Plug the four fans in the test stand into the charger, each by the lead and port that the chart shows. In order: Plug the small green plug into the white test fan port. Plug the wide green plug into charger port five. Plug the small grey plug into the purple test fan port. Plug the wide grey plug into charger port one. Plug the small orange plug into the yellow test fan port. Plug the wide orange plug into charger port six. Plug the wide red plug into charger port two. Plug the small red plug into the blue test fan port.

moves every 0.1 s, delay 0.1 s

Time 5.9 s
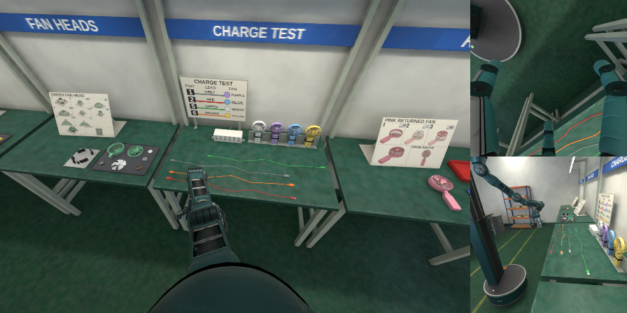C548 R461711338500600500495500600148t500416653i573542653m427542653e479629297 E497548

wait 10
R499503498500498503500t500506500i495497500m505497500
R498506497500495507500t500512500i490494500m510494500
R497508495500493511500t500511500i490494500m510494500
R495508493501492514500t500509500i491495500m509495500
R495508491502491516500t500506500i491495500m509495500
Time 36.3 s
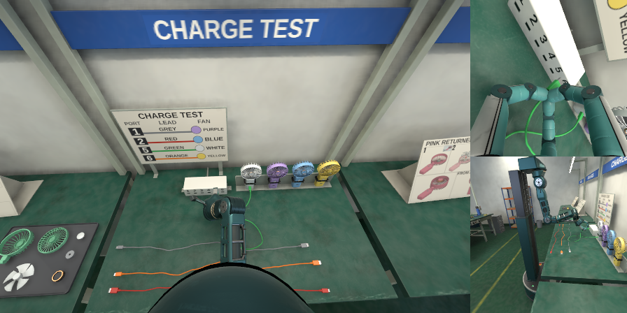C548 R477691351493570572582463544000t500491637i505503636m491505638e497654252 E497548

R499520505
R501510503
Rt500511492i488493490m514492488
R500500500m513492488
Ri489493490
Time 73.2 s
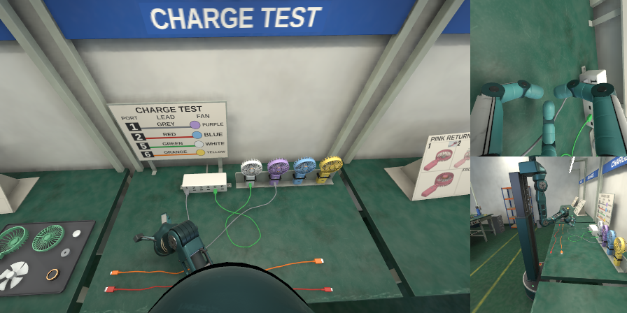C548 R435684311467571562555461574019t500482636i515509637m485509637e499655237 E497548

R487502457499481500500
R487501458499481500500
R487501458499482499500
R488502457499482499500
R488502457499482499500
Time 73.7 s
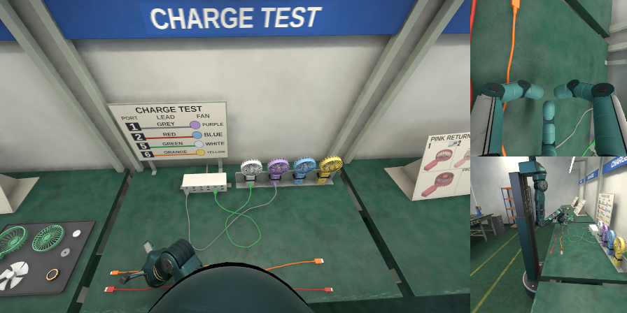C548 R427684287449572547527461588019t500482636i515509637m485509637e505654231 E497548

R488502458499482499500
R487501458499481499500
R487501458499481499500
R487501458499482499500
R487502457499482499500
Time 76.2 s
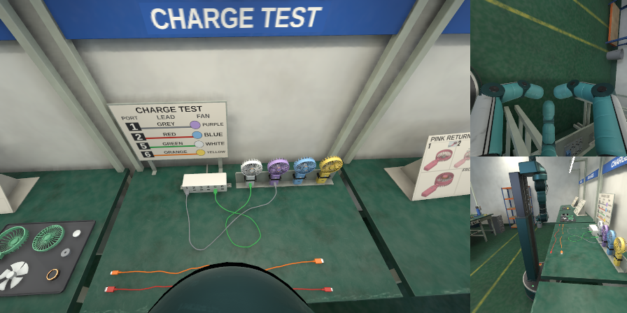C548 R396688187453577457413468537019t500482636i515509637m485509637e471650233 E497548

hold
hold
B501500494
B504500483
B507500469
B509500456
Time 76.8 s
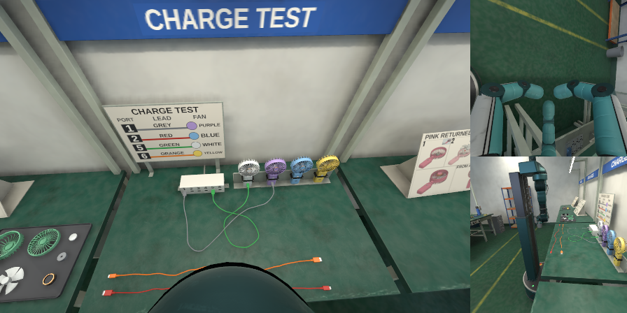C548 R397688188453577457413468537019t500482636i515509637m485509637e471651234 E497548

R500499502 B512499445
B514499437
R500500501 B515499431
R500500501 B516499425
B517499421
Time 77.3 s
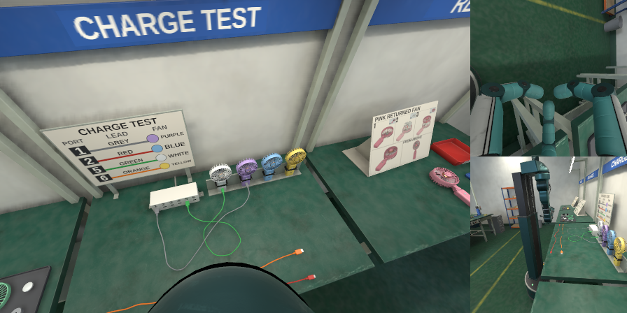C548 R396688188453577457413468538019t500482636i515509637m485509637e471651233 E497548

B518499420
B518499421
B517499424
B515499429
B513499437
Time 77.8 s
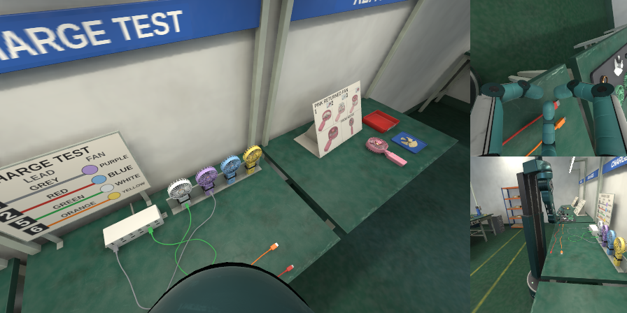C548 R396688188453577457413468538019t500482636i515509637m485509637e471650233 E497548

B512499447
B510499459
R500500499 B507499472
B503500485
R500500498
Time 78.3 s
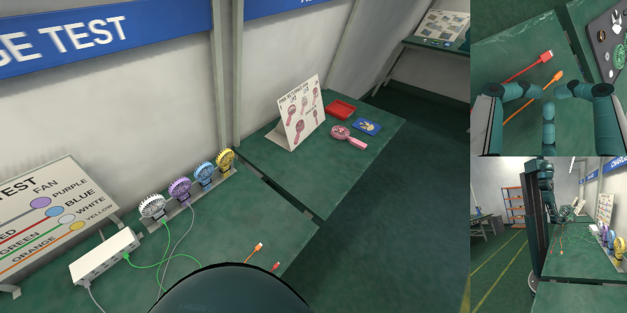C548 R396688187453577457413468538019t500482636i515509637m485509637e471650232 E497548

hold
hold
hold
hold
E501500
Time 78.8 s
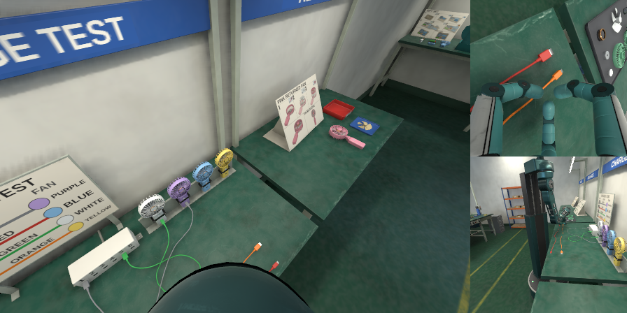C548 R396688187453577457413468538019t500482636i515509637m485509637e471650233 E497548

E516502
E544505
E578508
E604510
E614511
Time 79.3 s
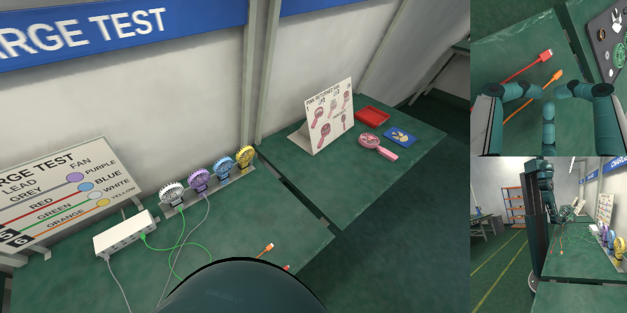C550 R390687216444577471426468559019t500482636i515509637m485509637e474650240 E512549

E604510
E575508
hold
hold
hold
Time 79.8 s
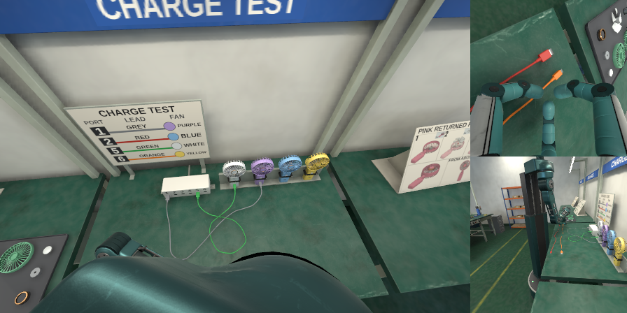C552 R393686258437577494453468583019t500482636i515509637m485509637e481649249 E534552

hold
hold
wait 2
R491502500500500498500
R481505500501500495500
R477507500501500494500
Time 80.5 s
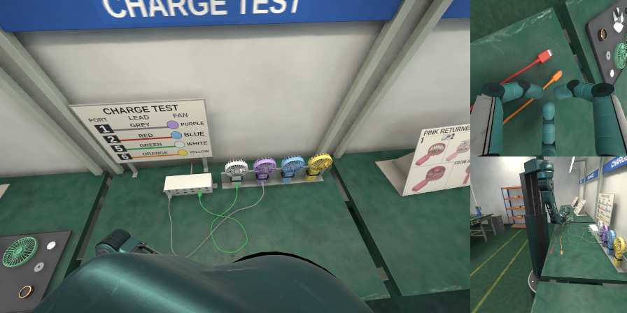C552 R390687258440579495453469583019t500482636i515509637m485509637e476647250 E534552

R479508499501500494500
R484508499500500494500
R488508499500500494500
R493509500
R498508501
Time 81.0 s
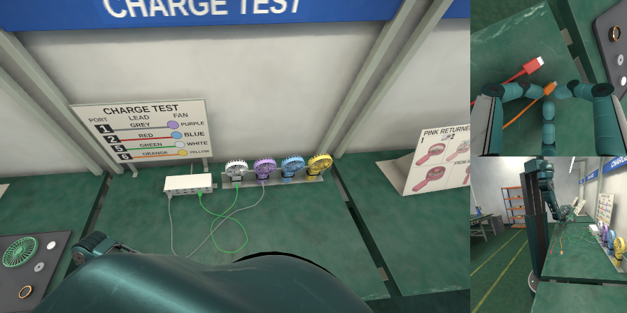C552 R382692258448585495450474583019t500482636i515509637m485509637e465642252 E534552

R500507501
R501505500t500503501i497498500m503498500
R501503500t500505501i495497500m504497500
R502503499t500505500
R502503499500500499500t500505500i495497500m504498500
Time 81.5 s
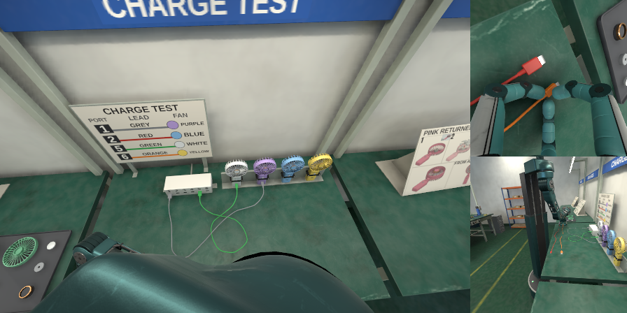C552 R382694259448585496450473582009t500487637i511506637m488507636e465642252 E534552

Rt500505500i495497500m504498500
Rt500505500i495497500m504498500
Rt500500499i495497499m501500500
Rt500504496i495497495m506497495
Rt500507493i492495492m510494491
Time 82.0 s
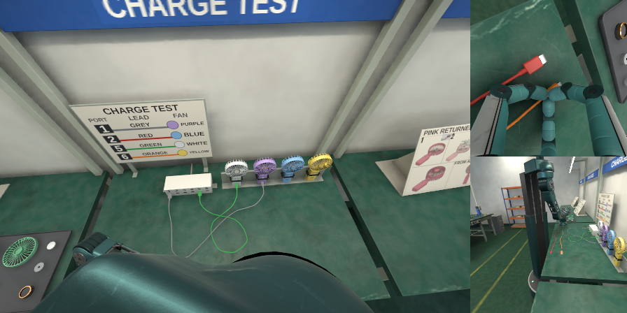C552 R382694259448585496450473582004t500489637i507504636m490506637e465642252 E534552

Rt500506496i495497496m508496494
Rt500506496i495497497
R500500499i494497496m508495494
R501498499499501500500t500507496
R504491500500507502500t500507495i493496495m509495493
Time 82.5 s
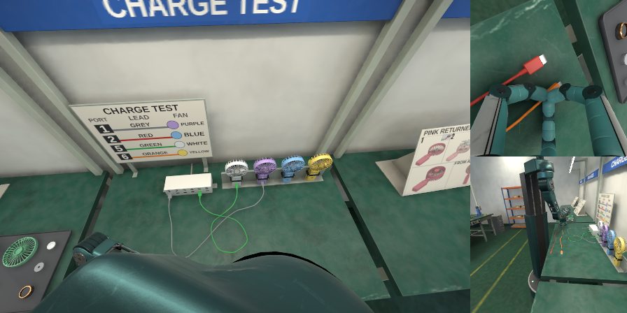C552 R383693258448585496451474583001t500490637i505503635m491505636e466642252 E534552

R509485502500513504500t500508494i492496494m510494492
R514482503500517505500m511494492
R516483504500517505500t500509494i491495493
R510490502500511503500m512493491
R503497501m511494491
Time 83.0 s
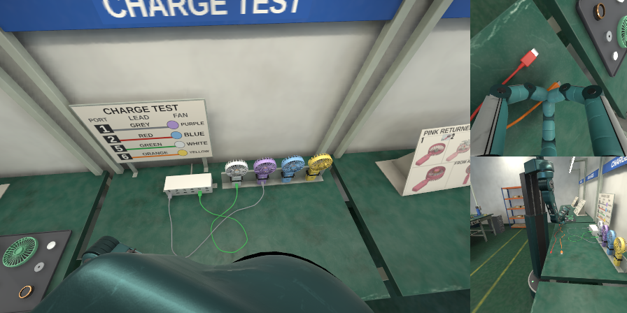C552 R388686260443582510475471592001t500490637i505503635m491505637e477648248 E534552

hold
hold
hold
R504488502500501501500t500510493m512493490
R509478506500502501500i490494492
